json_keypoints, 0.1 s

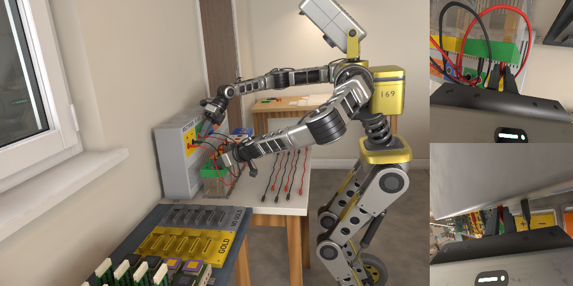R 630 141 211, 42 52 -75, 0 -82 -57, 10. L 538 270 137, 82 -39 -42, 42 91 0, 10. Base. Camera 144 1418 579, 31 -91 -29, -95 -29 -11
{"right": {"points": [580.1, 79.0, 301.0, 630.1, 153.6, 220.0, 630.0, 128.8, 202.8]}, "left": {"points": [439.4, 316.7, 187.3, 544.5, 284.1, 137.0, 531.7, 256.8, 137.1]}, "base": [0.0, 0.0, 0.000]}

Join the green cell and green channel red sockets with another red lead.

{"right": {"points": [575.4, 79.1, 301.8, 626.1, 149.5, 218.4, 626.1, 132.7, 206.7]}, "left": {"points": [439.7, 316.4, 191.3, 542.3, 279.6, 140.1, 533.9, 261.5, 140.1]}}
